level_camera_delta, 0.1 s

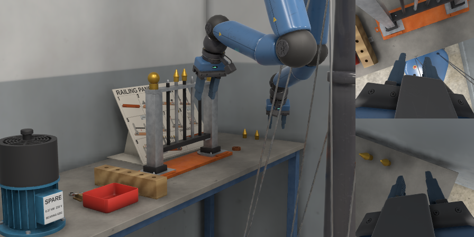R 416 405 2202, 6 87 49, 99 0 -11, 44. L 84 204 1643, -16 93 34, 91 0 42, 38. Base. Camera 483, 0 17 99, 100 1 0

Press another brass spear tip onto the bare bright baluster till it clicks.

R500500500500500500500 L501500499 B532500501
